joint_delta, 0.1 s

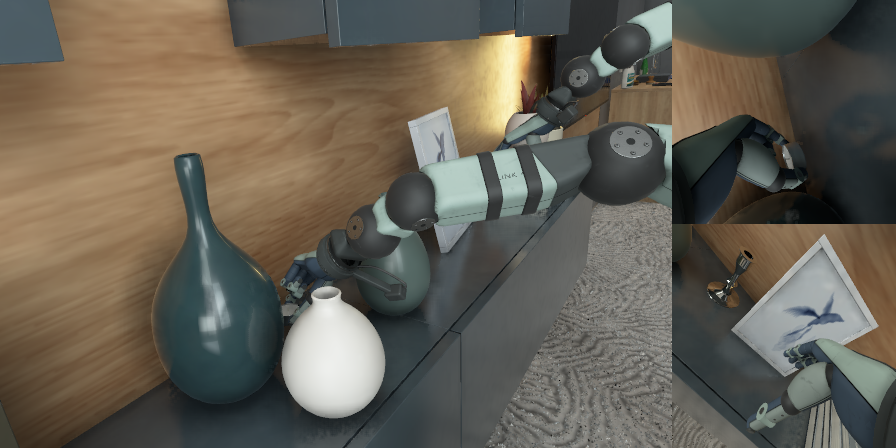R joints 145 3 45 93 45 -16 -1, 559 -41 151, 0 0 -100, 100 0 0, 81, tips 13 -10 103, 18 89 104, 3 90 105, -11 90 102. L joints 104 11 -49 37 -38 1 -25, 740 447 42, 40 53 -75, -80 60 0, 21, tips 13 -15 104, 13 -60 105, 5 -37 57, -8 -34 51. Torso joints 529. Camera 286 872 388, 60 -73 -33, -79 -61 -9

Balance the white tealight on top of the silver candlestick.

L527520504445442450494485t501487498i501511497m500500498r500500498
